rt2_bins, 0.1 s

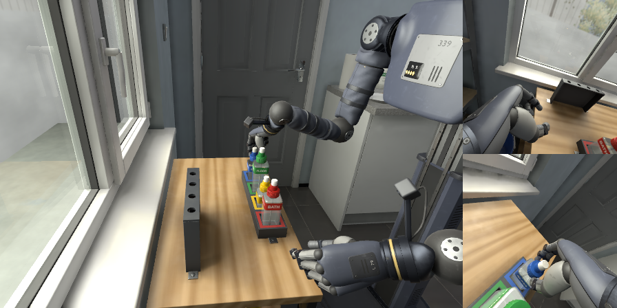R 448 -277 122, 0 0 -100, 15 -99 0, 31, tips 14 23 125, 24 71 126, 6 67 125, -11 43 56, -22 42 51. L 532 223 178, 16 -80 -57, -98 -19 0, 16, tips 15 -25 124, 15 -69 125, 6 -43 74, -10 -40 66, -22 -39 60. Camera 776 546 556, -25 -86 -44, -97 26 3

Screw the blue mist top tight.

0 128 128 128 128 128 148 152 128 126 128 128 130 128 128 131 128 128 127 129 128 128 128 128 128 128 128 128 128 215 128 128 128 128 128 128 128 128 128 128 128 128 128 128 128
